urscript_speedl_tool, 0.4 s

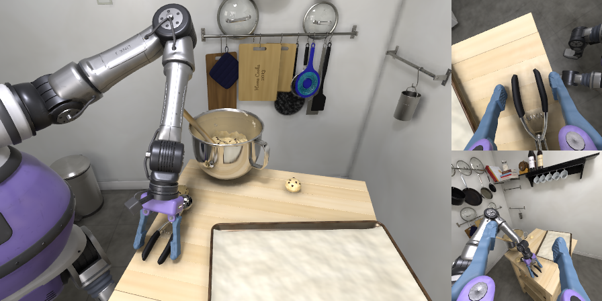R -363 50 272, 87 7 49, 43 41 -81, 100. L -164 528 390, -15 87 -47, -95 0 30, 78. Camera 551, -1 56 83, 100 1 0

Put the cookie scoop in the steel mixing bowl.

speedl(in_tool([0.000, 0.000, 0.000, 0.00, 0.00, 0.00]), a=5) # right
rq_move(0) # right
speedl(in_tool([0.000, 0.000, 0.001, 0.00, 0.00, 0.00]), a=5) # left
rq_move(158) # left
